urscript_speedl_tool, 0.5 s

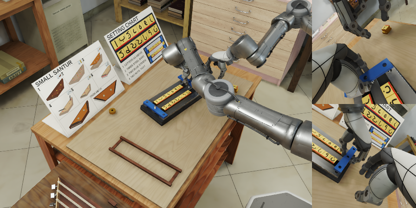R 274 880 1101, 0 100 0, -68 0 73, 40, tips 14 23 134, 26 79 136, 7 79 135, -11 43 71. L 160 941 1126, 1 100 1, -75 1 -66, 20, tips 16 -34 133, 26 -71 135, 7 -71 135, -11 -47 60. Base. Camera 1843, 0 70 72, 100 0 0

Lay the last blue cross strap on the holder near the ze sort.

speedl(in_tool([0.000, 0.000, 0.000, 0.00, 0.00, 0.00]), a=5) # right
rq_move(155) # right
set_thumb([0.000, 0.000, 0.000]) # right
set_index([0.000, 0.000, 0.000]) # right
set_middle([0.000, 0.000, 0.000]) # right
set_ring([0.000, 0.000, 0.000]) # right
speedl(in_tool([-0.001, 0.000, 0.024, -0.01, 0.00, 0.00]), a=5) # left
rq_move(242) # left
set_thumb([0.000, 0.000, 0.000]) # left
set_index([0.000, 0.000, 0.000]) # left
set_middle([0.000, 0.000, 0.000]) # left
set_ring([0.000, 0.000, 0.000]) # left
set_base([0.000, 0.000, 0.000])
